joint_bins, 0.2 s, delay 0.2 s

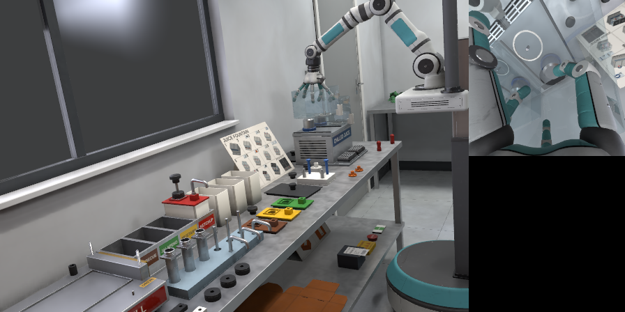R joints 1 26 95 0 53 -1, 646 -10 346, 10 0 -99, 99 -1 10, 158, tips 0 -114 132, 33 -15 146, 60 83 140, -61 82 139, -35 -16 147. Torso joints 762. Base. Camera -328 2183 616, 56 -80 -21, -83 -54 -14

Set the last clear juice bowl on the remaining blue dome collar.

128 128 130 127 125 129 255 128 128 128 128 128 128 128 128 128 128 128 128 128 128 128 128 128 128 128
